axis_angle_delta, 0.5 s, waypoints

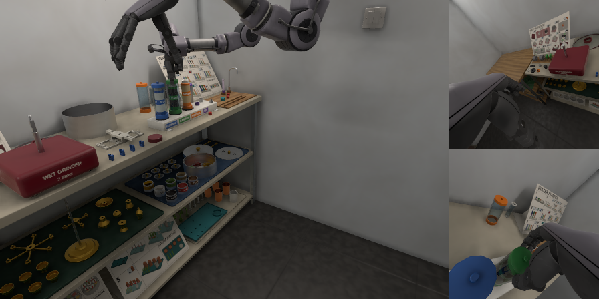R 408 -377 1014, 0 0 -100, -19 -98 0, 52, tips 13 13 124, 23 80 125, 5 80 125, -12 43 56, -28 40 51. L 553 286 1184, 0 0 -100, -100 0 0, 96, tips 15 12 123, 26 -105 124, 5 -106 125, -16 -106 122, -40 -102 103. Base. Camera 609 890 1252, -30 -86 -42, -94 34 -3

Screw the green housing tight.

right position: 0.1 -0.1 0.0; rotation: 0.01 0.07 -1.00 0.7; gripper: 5.4; thumb: 0.0 -0.1 0.0; index: 0.0 0.1 0.0; middle: 0.0 0.1 0.0; ring: 0.0 0.0 0.0; little: 0.0 -0.1 0.0
left position: 0.0 0.0 0.0
base: 0.0 0.0 0.0
